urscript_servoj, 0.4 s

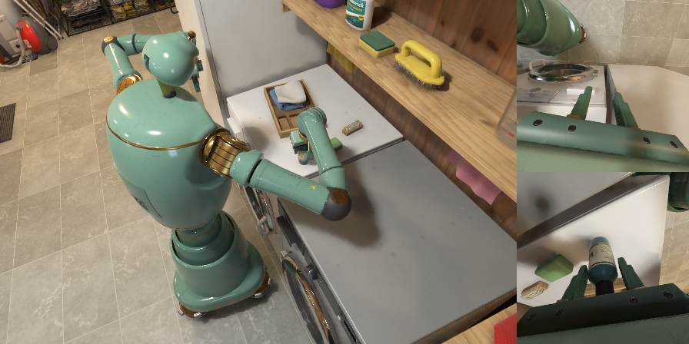R joints 51 69 -43 132 108 -97 29, 408 -247 921, 18 29 -94, -83 56 1, 54. L joints 122 76 -108 130 131 -109 54, 378 327 975, 0 0 -100, 56 83 0, 39. Torso joints 277. Base. Camera -267 -780 1831, 41 50 -77, 68 -72 -10
servoj([0.8903, 1.1965, -0.7511, 2.3081, 1.8866, -1.6905, 0.5071]) # right
rq_move(131) # right
servoj([2.1213, 1.3265, -1.8817, 2.2626, 2.2823, -1.8969, 0.9343]) # left
rq_move(165) # left
set_torso([0.277])
set_base([0.000, 0.000, 0.0000])

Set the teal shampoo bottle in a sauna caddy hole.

servoj([0.8834, 1.1972, -0.7516, 2.3073, 1.8764, -1.6820, 0.5005]) # right
rq_move(176) # right
servoj([2.1212, 1.3255, -1.8818, 2.2620, 2.2824, -1.8970, 0.9347]) # left
